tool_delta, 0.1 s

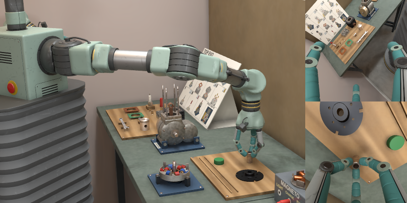R 300 621 1506, 0 100 0, -55 0 83, 17, tips 0 -17 147, 14 8 147, -15 8 147. L -411 361 2029, 73 66 -16, -21 0 -98, 142, tips 0 82 147, 71 -41 147, -71 -41 147. Base. Camera 669, -1 28 96, 100 4 0

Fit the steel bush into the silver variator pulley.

R500500497500500500483t500502499i498499499m502499499 L500500500500500500500 B500500500
